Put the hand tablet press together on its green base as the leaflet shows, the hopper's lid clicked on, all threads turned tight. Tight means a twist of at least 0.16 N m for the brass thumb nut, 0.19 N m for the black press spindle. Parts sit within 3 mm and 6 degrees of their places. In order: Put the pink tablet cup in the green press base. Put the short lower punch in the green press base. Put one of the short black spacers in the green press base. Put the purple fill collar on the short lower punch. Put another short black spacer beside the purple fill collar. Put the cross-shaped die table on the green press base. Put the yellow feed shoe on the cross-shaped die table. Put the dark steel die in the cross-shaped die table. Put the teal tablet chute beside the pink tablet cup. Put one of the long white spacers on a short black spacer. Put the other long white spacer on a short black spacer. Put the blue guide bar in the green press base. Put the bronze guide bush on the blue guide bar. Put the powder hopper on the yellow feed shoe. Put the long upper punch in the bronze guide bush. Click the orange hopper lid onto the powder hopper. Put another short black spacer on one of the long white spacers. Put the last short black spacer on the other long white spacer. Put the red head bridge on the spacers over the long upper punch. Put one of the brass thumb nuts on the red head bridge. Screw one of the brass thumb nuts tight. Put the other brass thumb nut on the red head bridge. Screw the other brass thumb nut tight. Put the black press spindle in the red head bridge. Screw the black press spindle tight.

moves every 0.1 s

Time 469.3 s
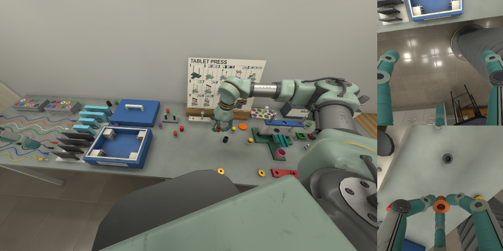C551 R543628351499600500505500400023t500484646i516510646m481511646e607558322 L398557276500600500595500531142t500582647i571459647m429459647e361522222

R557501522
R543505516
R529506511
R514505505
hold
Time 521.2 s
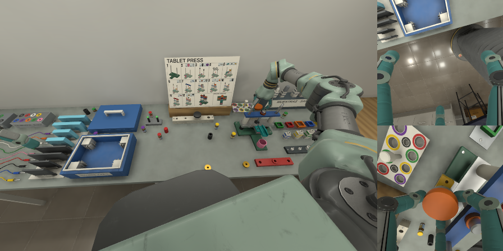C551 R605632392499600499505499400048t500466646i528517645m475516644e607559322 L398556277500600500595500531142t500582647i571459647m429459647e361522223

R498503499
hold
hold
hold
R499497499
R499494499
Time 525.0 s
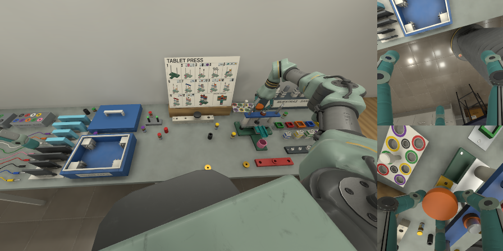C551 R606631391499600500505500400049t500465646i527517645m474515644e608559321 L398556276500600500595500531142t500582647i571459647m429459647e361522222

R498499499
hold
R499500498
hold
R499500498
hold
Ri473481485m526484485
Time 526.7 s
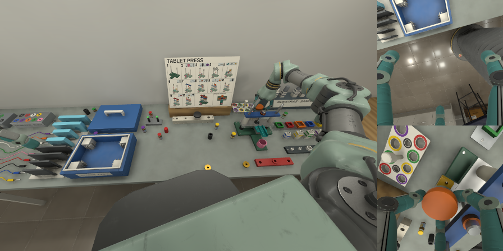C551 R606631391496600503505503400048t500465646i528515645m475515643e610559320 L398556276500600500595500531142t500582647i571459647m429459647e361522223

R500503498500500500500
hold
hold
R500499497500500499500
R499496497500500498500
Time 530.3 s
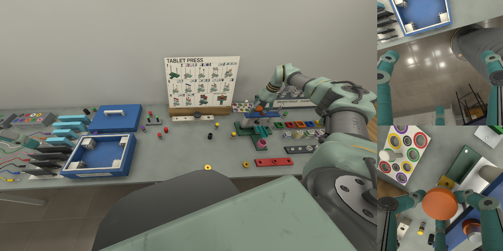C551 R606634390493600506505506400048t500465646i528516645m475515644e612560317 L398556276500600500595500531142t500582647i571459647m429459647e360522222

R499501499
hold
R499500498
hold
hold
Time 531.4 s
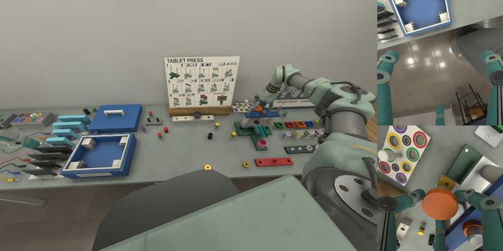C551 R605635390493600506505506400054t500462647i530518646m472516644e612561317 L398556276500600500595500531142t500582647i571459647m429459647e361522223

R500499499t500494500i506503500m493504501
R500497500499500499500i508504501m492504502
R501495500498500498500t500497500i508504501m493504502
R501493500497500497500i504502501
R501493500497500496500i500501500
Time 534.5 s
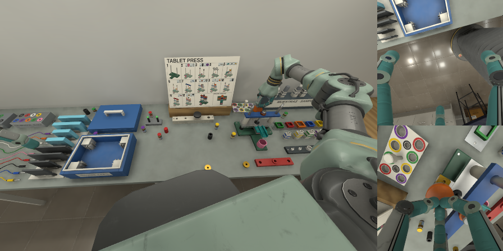C551 R607627390500600499505499400002t500490645i507504644m493504643e609556321 L398556276500600500595500531142t500582647i571459647m429459647e361522222

hold
Ri505503503
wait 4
R499498499
hold
hold
R499503498
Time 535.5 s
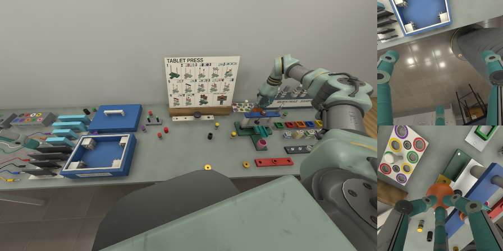C551 R606626391500600499505499400012t500486647i512507647m488507647e609556321 L398556276500600500595500531142t500582647i571459647m429459647e361522222

R499507499
R500510499
R500508500
R500508500
R500510500i501501500
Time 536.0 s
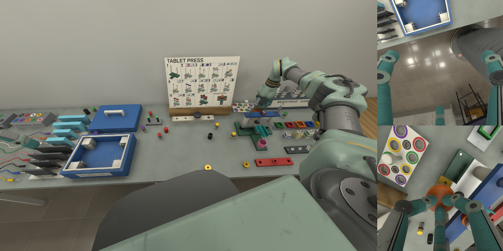C551 R606630391500600500505500400012t500486647i512506646m488506646e608558322 L398556276500600500595500531142t500582647i571459647m429459647e361522223

R501513500
R501514499i501503501m500502501
R502516498
R503517497i500505502m500504502
R503518497t500501500i501505502
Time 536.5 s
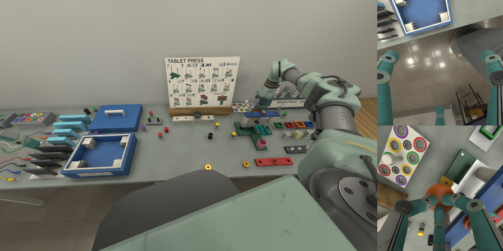C551 R607631393499600501505501400011t500485647i513504645m488505645e607560324 L398556277500600500595500531142t500582647i571459647m429459647e362522224

Rt500505498i496501500m503501500
Rt500507497i493499498m507499498
Rt500508496m507498497
Ri494499498m506498498
R503514495
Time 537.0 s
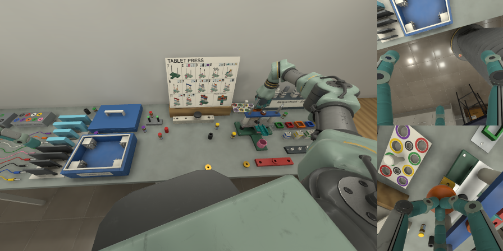C551 R607632394499600502505502400001t500490644i507503642m494504642e607560324 L399556277500600500595500531142t500582647i571459647m429459647e362522224

R503508494t500506499i496498499m504498499
R502502494t500506498i496498498m505497498
R502497493
R502493493t500504499i497499499m503498499
R501490493t500494503i506504504m494504504
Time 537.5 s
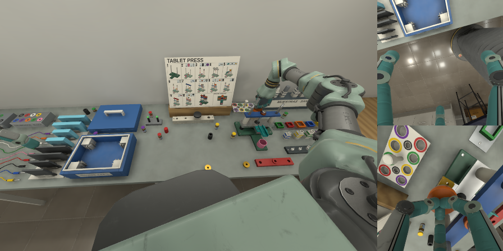C551 R606630392500600500505500400000t500492644i507503643m494503643e608558321 L398556276500600500595500531142t500582647i571459647m429459647e361522222

R500489494t500487504i510506504m490506504
R499491496t500481502i516510503m483510503
Rt500478500i520512501m479512501
Rt500479499i521513500m479512500
Rt500486500i515509500m485509500
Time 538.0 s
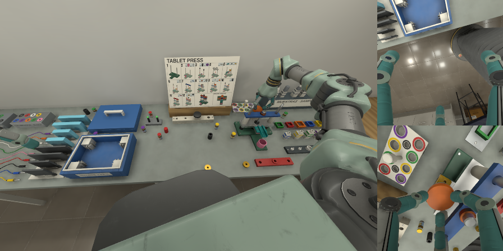C551 R606628391500600500505500400050t500465647i528516646m472516647e609557321 L398556276500600500595500531142t500582647i571459647m429459647e361522222

hold
hold
hold
hold
hold
R500503498
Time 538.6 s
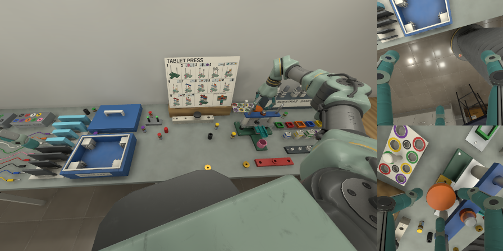C551 R606628391500600499505500400067t500459647i536521646m464521647e609557321 L398556276500600500595500531142t500582647i571459647m429459647e361522222

R501507498
R501510498
R500509498
R500506498
hold
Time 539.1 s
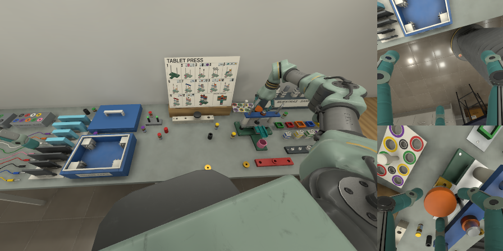C551 R607632390500600499505499400067t500459647i536521646m464521647e608559321 L398556276500600500595500531142t500582647i571459647m429459647e361522222

hold
Rt500505500i497498500m504498500
Ri496498500
Rt500505500i496498500m504497500
Rt500506500i496498500m504497500
Rt500506500i496498500m504497500
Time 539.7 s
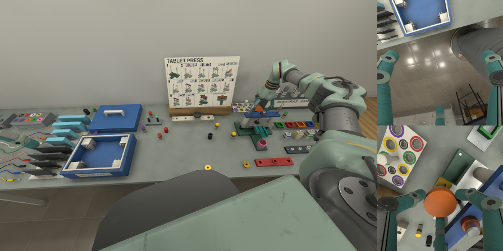C551 R607632390500600499505499400057t500465647i532519646m468518647e608559321 L398556276500600500595500531142t500582647i571459647m429459647e361522222

Rt500501500i496498500m504498500
Rt500504499i496498499m504498499
Rt500510497i489493497m512493496
Rt500516495i482489494m519489493
Rt500517494i481488492m520488492
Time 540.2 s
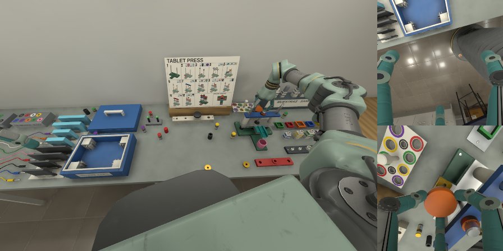C551 R607632390500600499505499400053t500467647i530518647m470517646e608559321 L398556276500600500595500531142t500582647i571459647m429459647e361522222

hold
R499498498
hold
R499495498
R500492498
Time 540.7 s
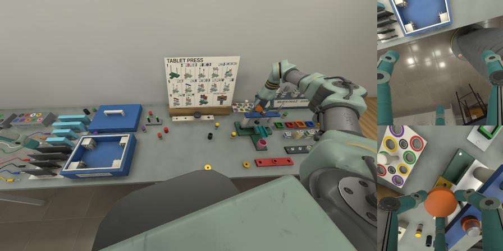C551 R607632390500600499505499400052t500467647i530518646m471517646e608559321 L398556276500600500595500531142t500582647i571459647m429459647e361522222

hold
hold
hold
R499499499
R499500500499500501500
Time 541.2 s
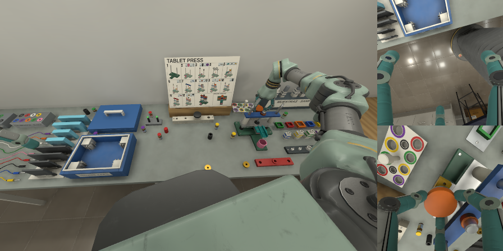C551 R607631390500600499505499400052t500467647i530518646m471517646e608558321 L398556276500600500595500531142t500582647i571459647m429459647e361522222

R499501500
R499501500499500501500
R499501500499500501500
R499501499498500501500
R500500499499500501500
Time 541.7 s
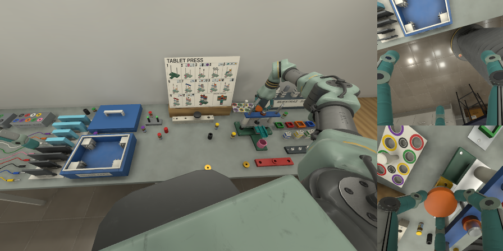C551 R607632391498600497505497400052t500467647i530518646m471517646e606559323 L398556276500600500595500531142t500582647i571459647m429459647e361522222

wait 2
Rt500512496i486491495m514491495
Rt500504499i495497499m505497499
Rt500499500i501500500m499500500
R500497498t500498500i502501500m498501500
R500490498500501500500t500497500i503501500m498501500
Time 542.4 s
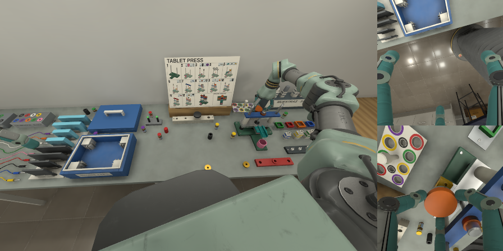C551 R607632391497600497505497400055t500466647i531519646m469518647e605560323 L398556276500600500595500531142t500582647i571459647m429459647e361522222

R500480498500504500500t500496500i503502500m497502500
R500469495500511499500t500495500i503502500m497502500
R502463490500519499500t500499500i499499500m501500500
R504464484500524499500t500501500m501499500
R505468480500526499500t500504500i497498500m503498500
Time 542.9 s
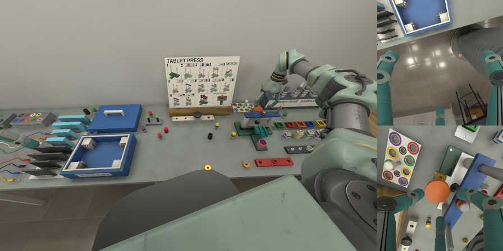C551 R607621389498600497489497401062t500461647i534520646m467519647e611553319 L398556276500600500595500531142t500582647i571459647m429459647e361522222

R506472477500526498500t500501500i499499500m500499500
R506474475500527499500t500504499i495497499m506497499
R507477474500528499500t500504500i498499500m503498500
R508478472500528499500t500505500i496498500m504498500e519491476
R509477468501529499500t500504500m504498500
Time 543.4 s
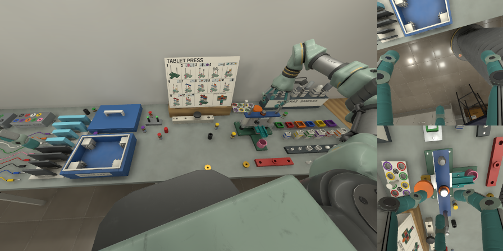C551 R611608377499600499443499418051t500467646i530517646m471516646e622549308 L398556276500600500595500531142t500582647i571459647m429459647e360522222

R509476464501529499500t500504500i497498500
R509480467500524499500t500501500i499499500m501500500
R507485475500517500500t500504499i495497499m505497499
R503491486t500501500i498499500m501499500
R501496494500503500500t500503499i497498499m504498499
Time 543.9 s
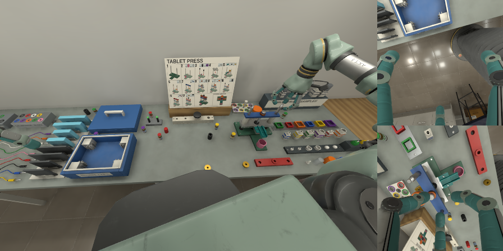C551 R614601365500600501419500441040t500472646i525514646m476514646e630548296 L398557277500600500595500531142t500582647i571459647m429459647e360522223

Rt500499501i500500501m499501501
hold
hold
B500501501
B503508507
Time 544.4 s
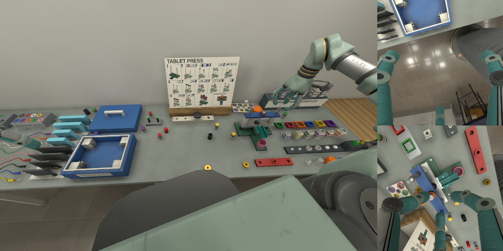C551 R615601365500600500419500442042t500471647i525514647m476515647e630548296 L398557277500600500595500531142t500582647i571459647m429459647e360522222

B508521518
B513535530
B517546539
B519553545
B520555546
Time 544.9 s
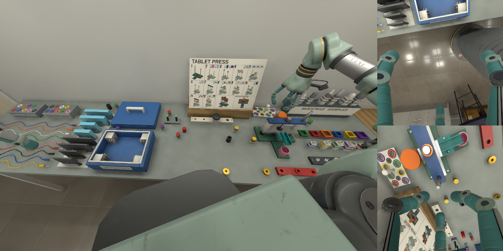C551 R613601365500600500419500441042t500471647i525514647m476515647e628548296 L396557277500600500595500532142t500582647i571459647m429459647e359523221

B518550543
B515541535
B510528525
R510502498 B505513512
B504507508
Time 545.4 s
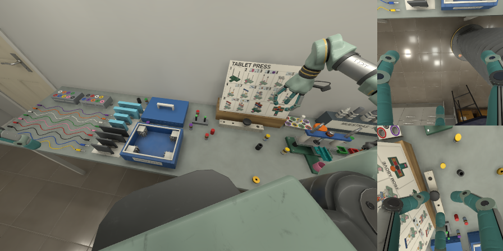C551 R617600364501600500419501441042t500471647i525514647m475515647e634548295 L400557276501600500595499531142t500582647i571459647m429459647e364522223

B510514515
B519528527
B526540537
B530548544
B532550547
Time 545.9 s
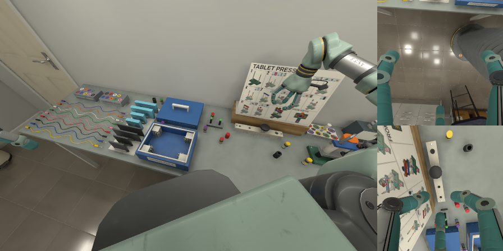C551 R612601365500600500419500441042t500471647i525514647m475515647e627548296 L396557276500600500595500531142t500582647i571459647m429459647e357523221

B530547544
B525540537
B518529527
B510515516
B505506508
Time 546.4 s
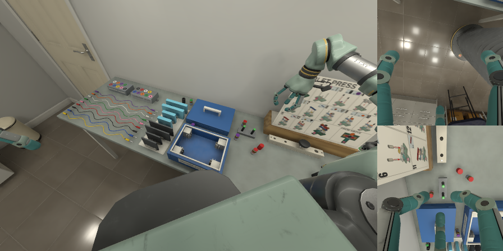C551 R616600364501600500419501441042t500471647i525514647m475515647e634548294 L400557276501600500595500531142t500582647i571459647m429459647e364522222

B510509512
B521520523
B532530535
B539538543
B542541547
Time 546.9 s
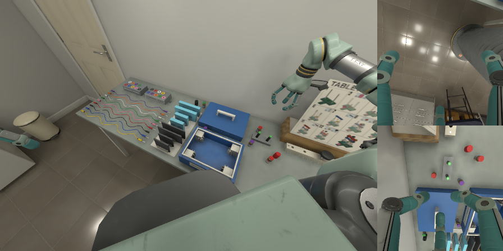C551 R612601366499600500419500441042t500471647i525514647m475515647e626548298 L396556277499600500595501531142t500582647i571459647m429459647e357523223

B541540545
B536535540
B527527531
B516516519
B507506509
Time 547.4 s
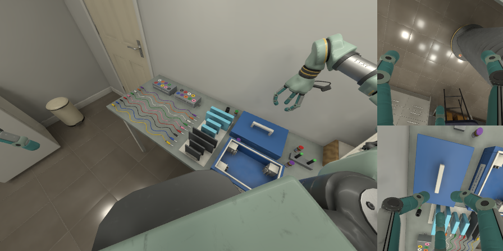C551 R616600363501600500419501441042t500471647i525514647m475515647e634548293 L400557275501600500595499531142t500582647i571459647m429459647e363522221

B508504509
B518510517
B530518527
B540524536
B545527542
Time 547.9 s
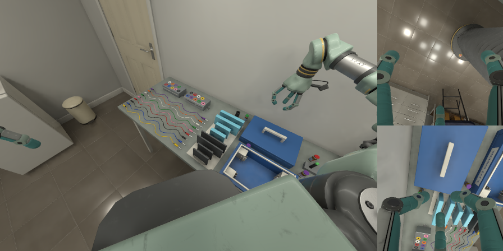C551 R613601366499600501419500442042t500471647i525514647m475515647e626548299 L397556277499600500595501531142t500582647i571459647m429459647e357523224

B547528543
B544527541
B538524536
B529518528
B518511518
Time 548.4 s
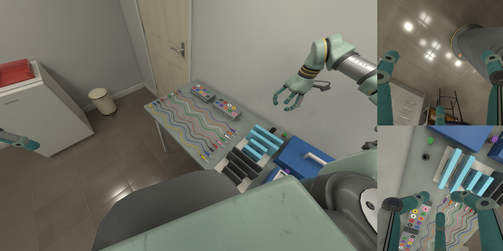C551 R615601364500600500419500441042t500471647i525514647m475515647e632548293 L399557275500600500595500531142t500582647i571459647m429459647e362522220

hold
hold
hold
hold
hold
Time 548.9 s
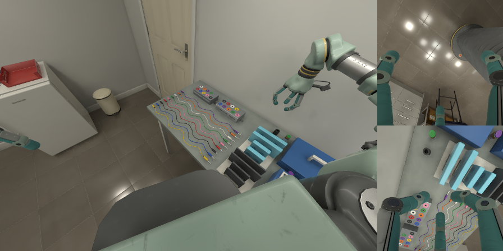C551 R614601365500600500419500441042t500471647i525514647m475515647e629548296 L398556276500600500595500531142t500582647i571459647m429459647e359522223

hold
hold
hold
hold
hold
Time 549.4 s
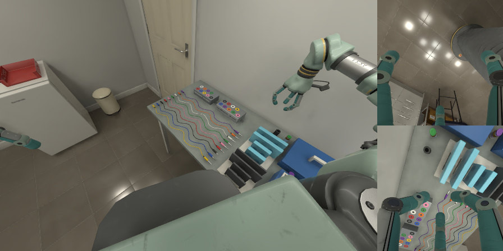C551 R615601365500600500419500441042t500471647i525514647m475515647e630548296 L398557276500600500595500531142t500582647i571459647m429459647e361522222

hold
R500500499
R503506499
R508514499
R515526498
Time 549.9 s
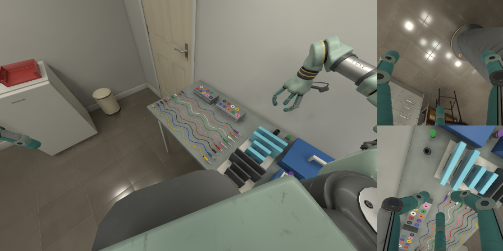C551 R616604365500600500419500441042t500471647i525514647m475515647e630549296 L398557277500600500595500531142t500582647i571459647m429459647e360522223

R521537498
R528548498500499500500
R531555499
R532558500
R531557501
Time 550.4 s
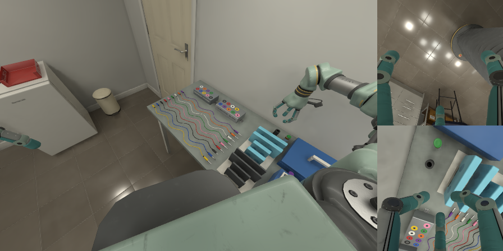C551 R628626365500600499420499441042t500471647i525514647m475515647e630553296 L398557277500600500595500531142t500582647i571459647m429459647e360522223

R529551501
R524544501
R518532502
R512522502501499499500
R505510501
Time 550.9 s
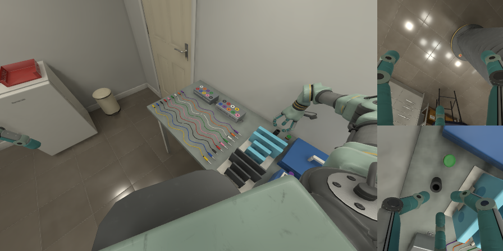C551 R639646366500600500420500440042t500471647i525514647m475515647e625561302 L398557277500600500595500531142t500582647i571459647m429459647e360522222

hold
hold
hold
R500498499
hold
R501502499
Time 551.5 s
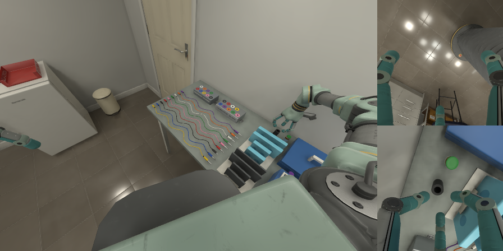C551 R640648367500600500420500440042t500471647i525514647m475515647e625561303 L398557277500600500595500531142t500582647i571459647m429459647e360522223

R502509499
R505517500
R505523500
R505524500t500506500i495497500m505497500
R502521499
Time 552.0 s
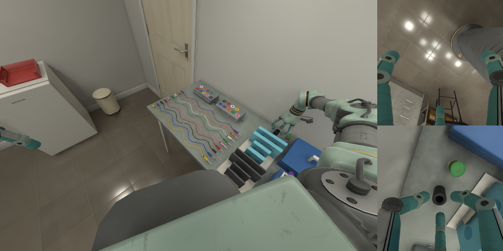C551 R642656367500600500420500440040t500472647i524514647m476514647e621567306 L398557277500600500595500531142t500582647i571459647m429459647e360522223

R501514499500500500500t500506500m505497500
Rt500506500i495497500m505497500
Rt500506500i495497500m505497500
Rt500506500i495497500m505497500
Rt500501499i499499499m501499499
